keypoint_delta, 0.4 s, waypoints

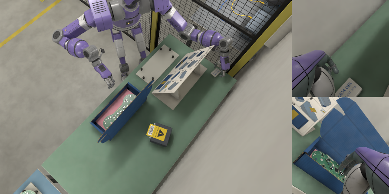R -217 1222 547, 4 94 -34, 69 -27 -67, 60, tips 15 9 124, 21 84 125, 4 84 125, -13 85 121. L 543 1312 677, -13 99 -6, -38 1 93, 39, tips 15 -9 116, 15 -83 114, 6 -44 74, -10 -40 67. Base. Camera 1349, 2 94 34, 100 -2 0

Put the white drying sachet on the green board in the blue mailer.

R500500500497502504503499498i500500500m500501500r500501500 L503514514481496477500497497t499499498i499500500m500500500r500500500
